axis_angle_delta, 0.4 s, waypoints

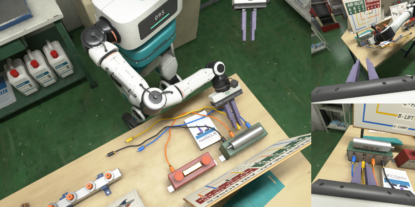R 597 -8 50, 75 -22 -63, -27 -96 0, 13. L 402 266 199, 59 -59 -55, -71 -70 -1, 24. Base. Camera 689 -480 1136, -34 25 -91, 70 71 -7

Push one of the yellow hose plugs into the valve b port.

right position: 0.3 -0.2 0.0; rotation: 0.20 0.04 0.98 0.1; gripper: 0.0
base: 0.0 0.0 0.0
